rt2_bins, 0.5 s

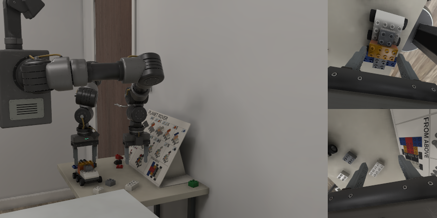R 491 -176 98, -1 -1 -100, 97 -23 0, 73. L 316 -29 86, 0 0 -100, -100 5 0, 71. Base. Camera -253 -1456 571, 56 81 -16, 82 -57 1

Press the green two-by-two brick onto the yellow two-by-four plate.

0 134 100 139 121 129 54 3 143 183 139 128 128 190 91 128 128 128
